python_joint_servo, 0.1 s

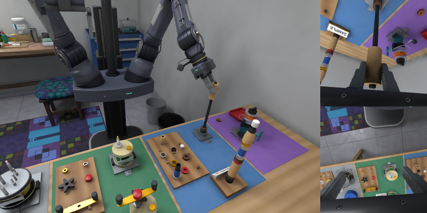R joints -29 5 0 84 -17 100 27, 364 -150 441, 0 0 -100, 0 100 0, 110. L joints -6 18 -7 105 -70 40 80, 543 349 259, 52 38 -76, -59 81 0, 28. Torso joints 495. Base. Camera 1049 -100 583, -77 32 -56, 35 93 6
right.servo_j([-0.498, 0.095, -0.001, 1.458, -0.304, 1.748, 0.467])
right.gripper.move(0.110)
left.servo_j([-0.113, 0.307, -0.127, 1.834, -1.214, 0.693, 1.398])
left.gripper.move(0.028)
torso.move(0.495)
base.move(0.000, 0.000, 0.000)

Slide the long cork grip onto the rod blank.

right.servo_j([-0.499, 0.095, -0.001, 1.456, -0.304, 1.751, 0.468])
left.servo_j([-0.086, 0.378, -0.147, 1.887, -1.364, 0.616, 1.573])
left.gripper.move(0.000)
